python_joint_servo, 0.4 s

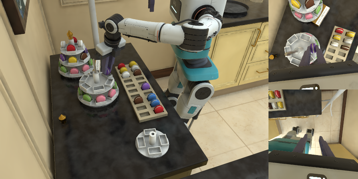R joints 134 52 -88 134 -45 97 -95, 240 -179 249, 0 0 -100, 0 -100 0, 50. L joints 115 58 -113 99 -74 69 -13, 518 266 126, 20 -23 -95, -77 -64 -1, 21. Torso joints 392. Base. Camera 472 1120 707, -7 -76 -64, -99 10 -1
right.servo_j([2.332, 0.912, -1.541, 2.335, -0.793, 1.685, -1.662])
right.gripper.move(0.050)
left.servo_j([2.011, 1.007, -1.977, 1.721, -1.285, 1.204, -0.228])
left.gripper.move(0.021)
torso.move(0.392)
base.move(0.000, 0.000, 0.000)

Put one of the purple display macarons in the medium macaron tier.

left.servo_j([1.985, 1.010, -1.983, 1.720, -1.293, 1.181, -0.233])
left.gripper.move(0.036)
